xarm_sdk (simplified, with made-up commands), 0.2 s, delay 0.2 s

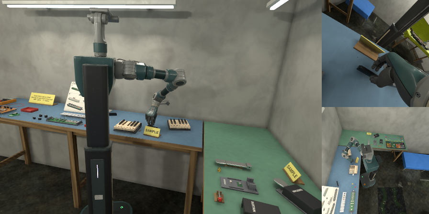R 278 -343 42, 0 0 -100, -84 54 -1, 21, tips 15 29 125, 24 65 126, 6 65 125, -10 40 66, -21 39 59. Base. Camera -1089 -217 590, 95 -13 -28, -12 -99 5
arm.set_servo_cartesian([277.7, -342.6, 41.6, -179.7, 0.0, -122.8])
arm.set_gripper_position(184)
arm.move_thumb(14.6, 28.9, 124.5)
arm.move_index(23.6, 64.6, 125.5)
arm.move_middle(6.2, 64.7, 125.3)
arm.move_ring(-9.6, 39.9, 65.7)
arm.move_little(-21.4, 39.2, 59.5)
base.move(0.0, 0.0, 0.0)

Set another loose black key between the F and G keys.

arm.set_servo_cartesian([275.2, -346.3, 30.0, -179.7, -0.1, -122.8])
arm.set_gripper_position(59)
arm.move_thumb(14.6, 36.8, 124.6)
arm.move_index(23.7, 56.1, 125.7)
arm.move_middle(6.2, 57.3, 125.3)
arm.move_ring(-9.6, 39.8, 65.7)
arm.move_little(-21.2, 39.3, 59.5)
base.move(0.2, -0.1, 0.0)
